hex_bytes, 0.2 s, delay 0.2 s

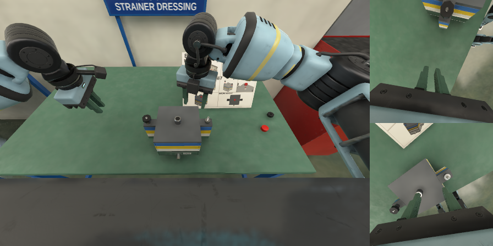R 35 319 318, 0 100 0, 94 0 -34, 54. L -304 323 300, 1 99 15, 1 15 -99, 16. Base. Head 0 54. Camera 568, 0 81 58, 100 0 0

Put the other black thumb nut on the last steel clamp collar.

800800800800800800820800800800800800800DA680C74A801800800
